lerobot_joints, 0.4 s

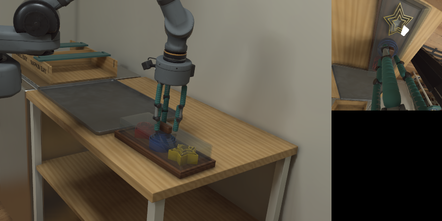R joints 30 -5 42 109 -1 36 -13, 528 -202 941, 1 8 -100, -46 -88 -7, 48. Torso joints 853. Camera -185 -1093 1397, 59 74 -34, 80 -60 8
{"j1.pos": 29.6, "j2.pos": -5.4, "j3.pos": 41.6, "j4.pos": 109.1, "j5.pos": -0.8, "j6.pos": 36.1, "j7.pos": -13.2, "grip.pos": 38, "t1.pos": 853.0}

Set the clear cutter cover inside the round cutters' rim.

{"j1.pos": 29.6, "j2.pos": -5.5, "j3.pos": 34.8, "j4.pos": 109.5, "j5.pos": -4.1, "j6.pos": 43.6, "j7.pos": -13.7, "grip.pos": 38, "t1.pos": 853.1}
